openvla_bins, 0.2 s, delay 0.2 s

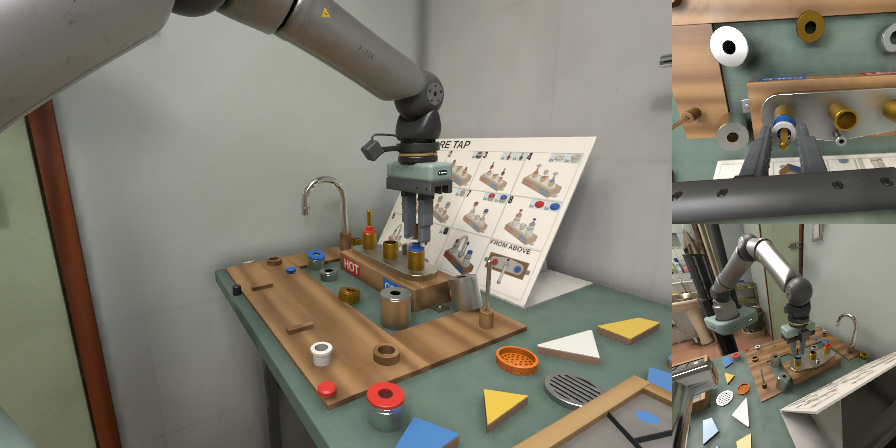R 138 15 651, 4 97 23, -50 -18 85, 25. Base. Camera 285, -4 -97 -23

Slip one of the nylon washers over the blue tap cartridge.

128 132 129 128 128 128 38 128 128 128
